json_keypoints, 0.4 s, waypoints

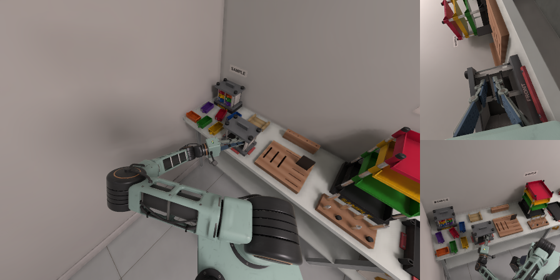R 451 -55 61, 22 -98 1, 0 -1 -100, 18. Base. Camera -4 130 649, 63 -3 -78, -6 -100 0
{"arm": {"points": [424.8, 62.0, 60.1, 450.8, -55.0, 79.8, 450.9, -55.2, 41.8]}, "base": [0.0, 0.0, 0.000]}

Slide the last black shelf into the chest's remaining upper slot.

{"arm": {"points": [372.7, 87.1, 90.5, 400.0, -31.3, 91.9, 396.1, -26.6, 54.4]}, "base": [0.1, 0.1, 0.000]}
